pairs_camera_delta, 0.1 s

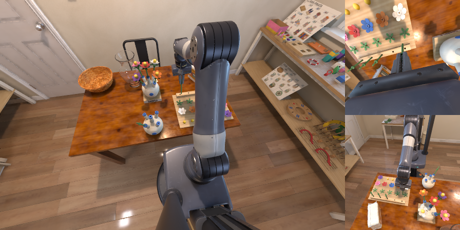R 59 -219 755, 6 53 84, -98 18 -4, 5. Base. Head -8 60. Camera 745, 0 -50 -86

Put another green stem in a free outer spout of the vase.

position x=-43 y=+18 z=-28 rotation rx=-1.5 ry=+1.8 rz=-1.0 grip=-5 | base forward=+0 left=+0 turn_left=+0.0
